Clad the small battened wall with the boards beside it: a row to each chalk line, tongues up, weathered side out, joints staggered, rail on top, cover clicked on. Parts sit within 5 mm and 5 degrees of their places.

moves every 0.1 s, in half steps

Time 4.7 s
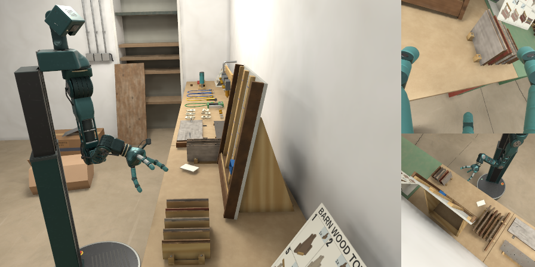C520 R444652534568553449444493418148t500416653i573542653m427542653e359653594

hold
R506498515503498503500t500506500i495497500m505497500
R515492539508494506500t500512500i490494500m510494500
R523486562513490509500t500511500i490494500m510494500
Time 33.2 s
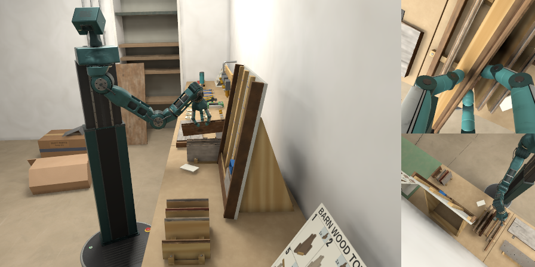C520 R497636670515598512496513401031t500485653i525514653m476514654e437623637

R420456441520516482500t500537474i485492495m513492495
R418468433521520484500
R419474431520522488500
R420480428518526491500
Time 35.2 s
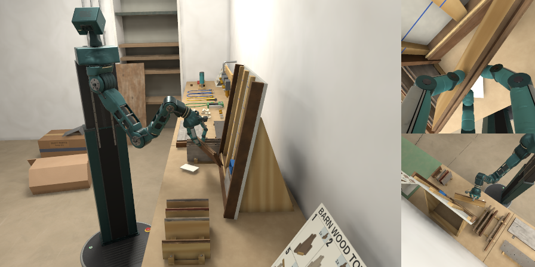C520 R496639596532595504410531470030t500486653i524514654m476514655e419636607

R531528492505534488500
R529528494505534486500
R526526495503532487500
R524522496501526489500
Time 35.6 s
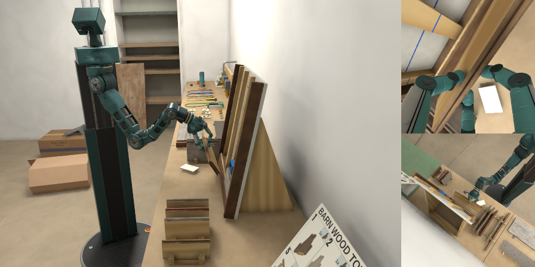C520 R503645595540592498408540495030t500486653i524514654m476514655e415640612

R522518496502520491500
R512512499500512494500
hold
hold
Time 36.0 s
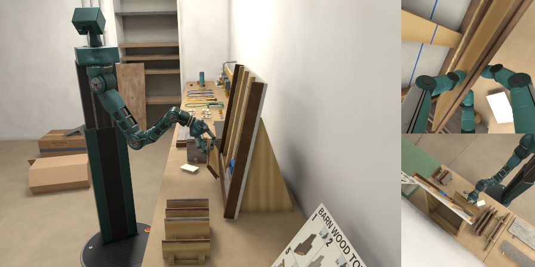C520 R506648594543590495410544504030t500486653i525514654m476514655e414641614

hold
hold
hold
R504498501499504511500
R509500502498506521500
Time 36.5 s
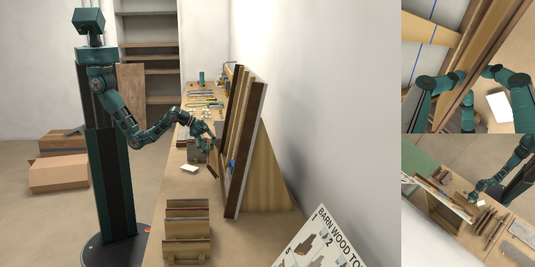C520 R506648594541591494409541505030t500486653i525514654m476514655e415641614

R521500502498502521500
R529502500500500515500
R528500503500500508500
R522500504499502504500
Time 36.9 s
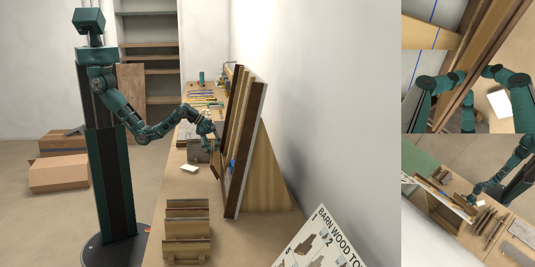C520 R511649594529595493405529506030t500486653i524514654m476514655e424635614

R512500507
R505500511499498498500
R506500509499496498500
R509500502500494500500
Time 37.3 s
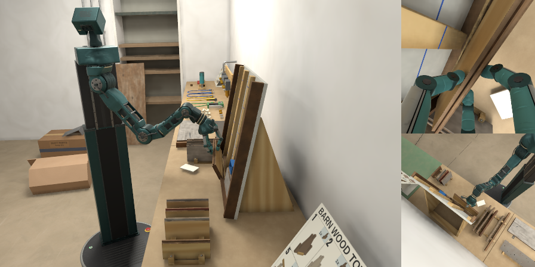C520 R514649596529596493404529505030t500486653i525514654m476514655e425634614

R514500496502494499500
R514502496502494499500
R508506498
R502510499500498500500
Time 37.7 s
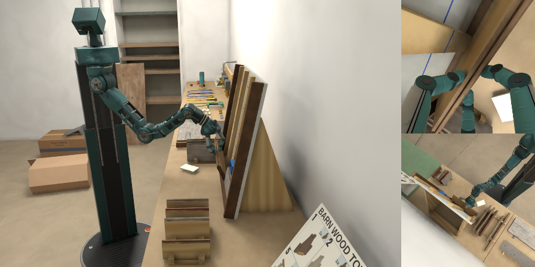C520 R516650595529596495404529501030t500486653i524514654m476514655e427632613

R498508499
R498506499
hold
hold
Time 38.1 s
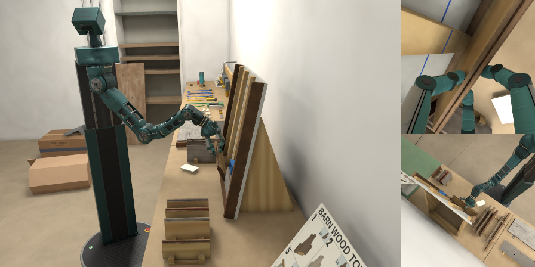C520 R516651595529596496404529501030t500486653i524514654m476514655e426633613

hold
R500504500499500498500t500506499i498499499m502499498
R500502500501500496500t500502500i499500500m501500500
R500502500500500494500t500500499i501500500m499500500
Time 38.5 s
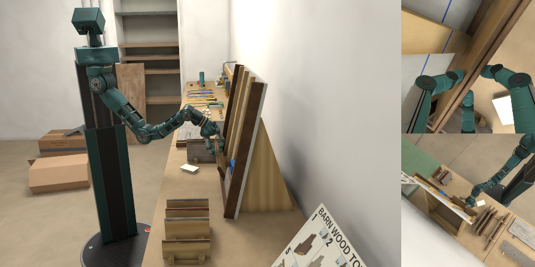C520 R516651595531595496405531501032t500484654i525514654m475514654e425633613

R502500499500500492500t500501498i501501500
R504498499501500487500t500500499i502501500m498501500
R504498499502500483500t500499499i502501500m498501500
R506496500500498477500t500494499i505503499m496502499
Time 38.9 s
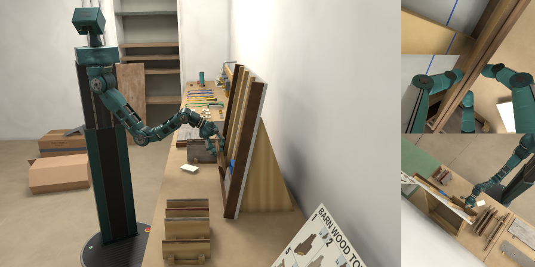C520 R517651595541591496409541501037t500482653i527516654m473516655e422636613

R511492501500500471500t500490499i503502499
R515492500500500469500i500500499m499500498
R518494499500500469500t500496500i497498499m502499499
R521496501500500469500i496497499m503498499
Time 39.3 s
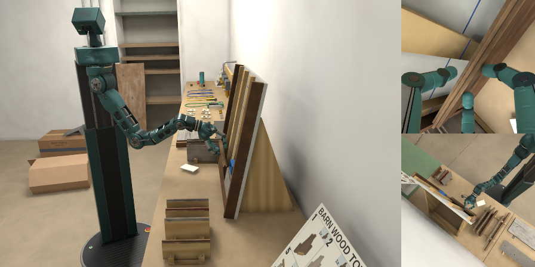C520 R521649595561579496421561501044t500473652i527516653m472516653e415641615

R518498499500500471500t500501500i495497500m504498500
R510500499501500481500i496498500m504498500
R504500499m503498500
hold
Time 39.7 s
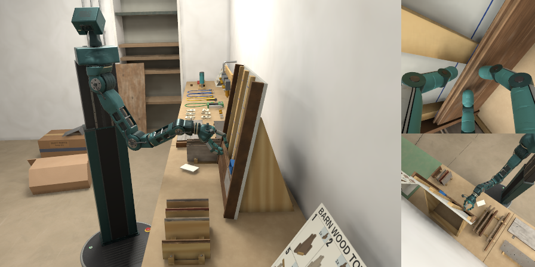C520 R523649595569572497428569501038t500474652i523513653m475514653e412643615

hold
R473488501m503499499
R447474502498498501500
R438472515495488504500m501499500
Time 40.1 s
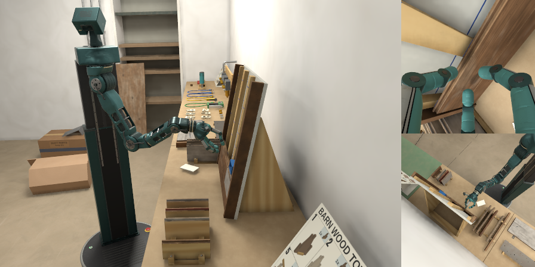C520 R516645596569572497428569499036t500474652i523513653m478513652e408645616

R444476532491478505500
R463486539487472506500
R482496542488468508500
R491500542488466508500
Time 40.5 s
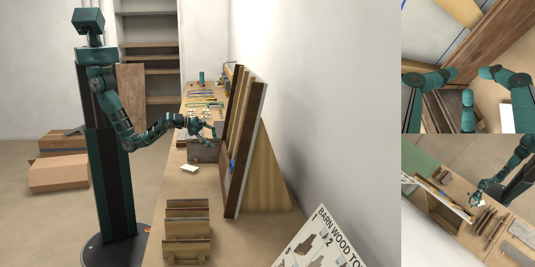C520 R509643604566575505427565477036t500474652i523513653m478513653e405646616

R493500541488466508500
R490502540488466508500
R490502540488464508500
R492502538488464508500
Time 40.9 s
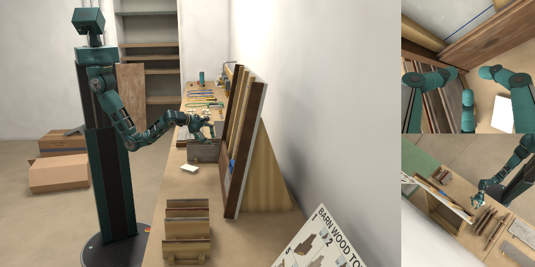C520 R507643613559579513433557452036t500474652i523513653m478513653e408644615

R495504536488466508500
R495506536488466508500
R495506535488466509500
R495504535486468510500
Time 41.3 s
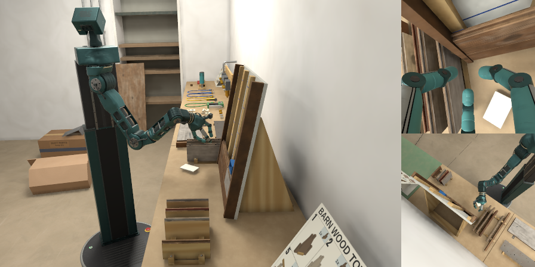C520 R505645621550585519445548432036t500474652i523513653m478513653e414641614

R495506535487468512500
R495506535487468512500
R494506533487468512500
R496506530487468514500
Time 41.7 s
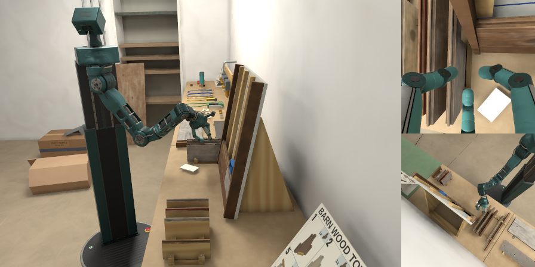C520 R504646629537591520460535416036t500474652i523513653m478513653e421637615

R498506530488468516500
R499506527488468516500
R501508525488470516500
R504508524488470516500
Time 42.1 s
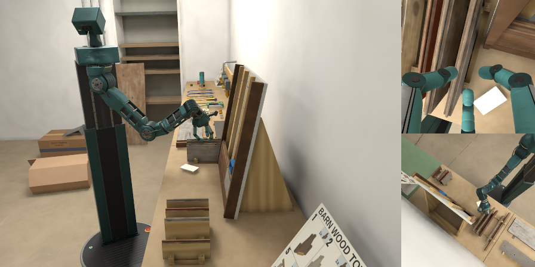C520 R503648635522596518478523405036t500474652i523513653m478513653e430631617

R508508521488470518500
R509508518488472518500
R510508514488474518500
R509506510490480515500
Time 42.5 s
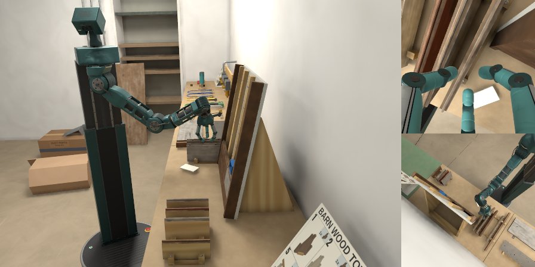C520 R505650638505599513495513401036t500474652i523513653m478513653e439621620

R506502509493484512500
hold
R500500500499496502500
R500500500
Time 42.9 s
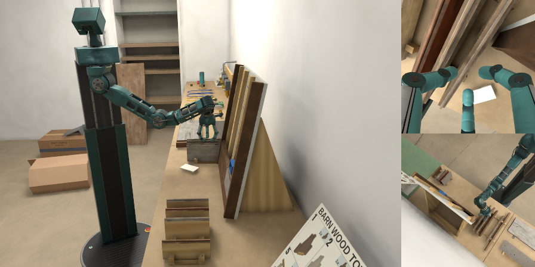C520 R505650639500599510501510401036t500474652i523513653m478513653e443616621

hold
R500504500
R500518500
R499534498
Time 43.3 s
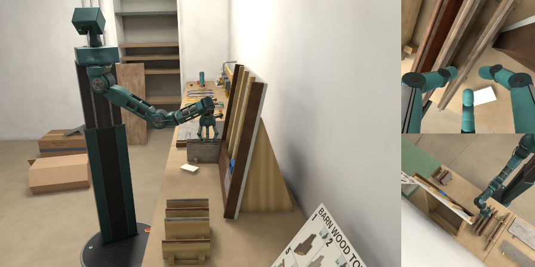C520 R506653639500599510501510401036t500474652i523513653m478513653e443616621

R499540498
R499538498
R498530501
R500522500
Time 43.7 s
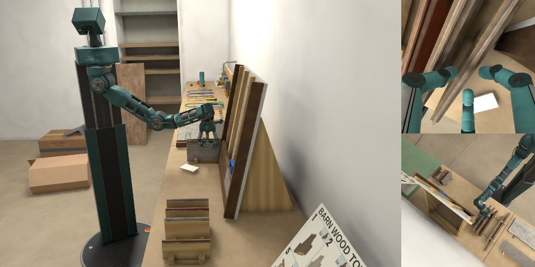C520 R505660639500599510501510401036t500474652i523513653m478513653e441618621

R500514500
R500506500
hold
R500500500
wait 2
Rt500518500i499499500
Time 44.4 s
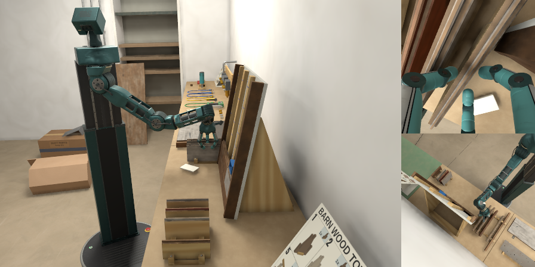C520 R506662639500599510501510401036t500474652i523513653m478513653e441619621

Rt500516503
Rt500517502
Rt500521497m501499500
Rt500532487i497498499m502499499
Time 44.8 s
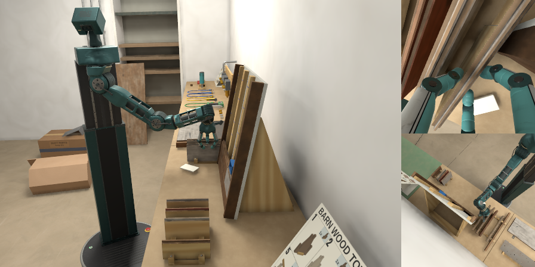C520 R505662639500599510501510401030t500484658i524514653m477513653e441619621

Rt500538477i496497498m503498498
R499502498500502500500t500533478i493496497m505497497
Rt500528481i491495496m507496497
R501502496500500500500t500526481i490494496m509495497
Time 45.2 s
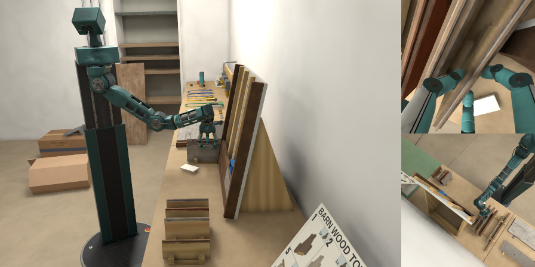C520 R505662639500599511500511401030t500486657i524514653m476514652e441619621

R499500498
hold
hold
R501498502
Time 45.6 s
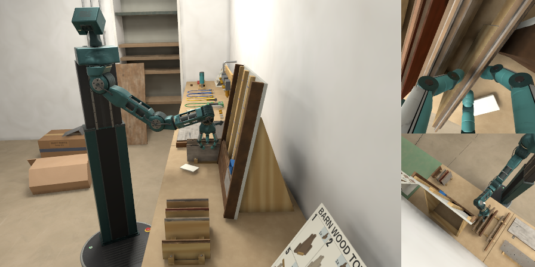C520 R505662638500599511500511401029t500485655i523514652m477514652e441619621

hold
R500488500
R500468500
R500448500499500496500
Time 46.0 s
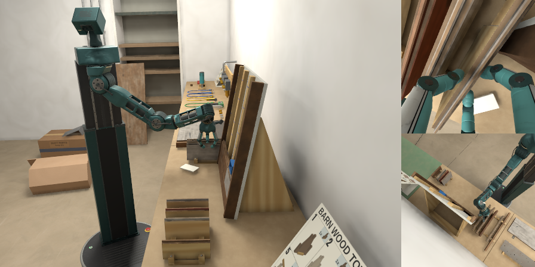C520 R506659639500599511500511401029t500485655i523514652m477514652e441618621

R500434500500498492500
R496438499497498482500
R493458496495498472500
R484474496495498466500
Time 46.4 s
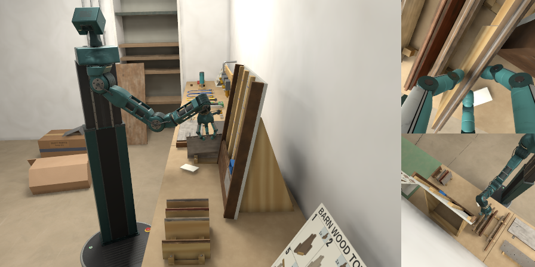C520 R505647638513599508503508400029t500485655i524514652m477514652e439621621

R481476497496498462500
R474472497496498462500
R468466496498498461500
R459460495498498461500
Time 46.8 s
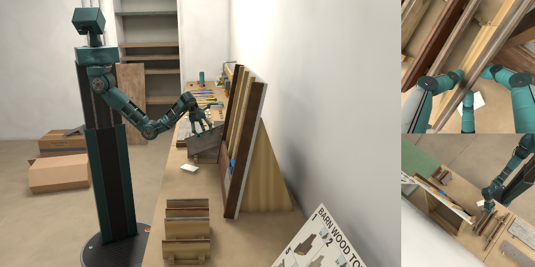C520 R501641638540591506506504400029t500485655i524514652m477514652e429632622

R451452495500500463500
R441444497503500464500
R434436499505498464500
R429428499509496466500
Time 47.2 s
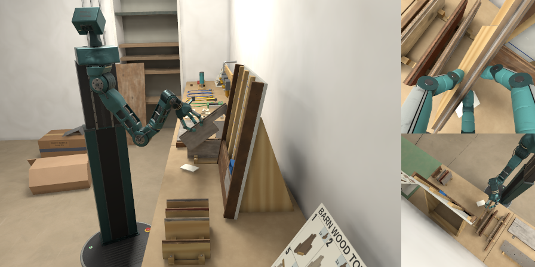C520 R489629637564577507507503400029t500485655i524514652m477514652e417640621

R427422497518492474500
R432420485524490489500
R442426468528490505500
R452438447528496517500
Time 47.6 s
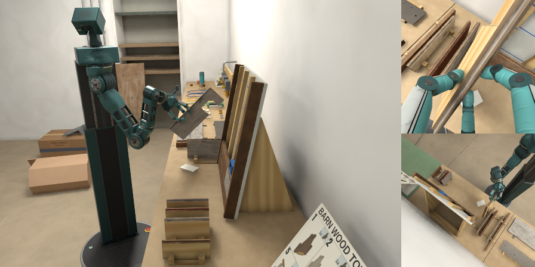C520 R475613634570568523514518403029t500485655i524514652m477514652e416639611

R462450429526504526500
R473466422519514526500
R481480424516526521500
R490492432512532515500
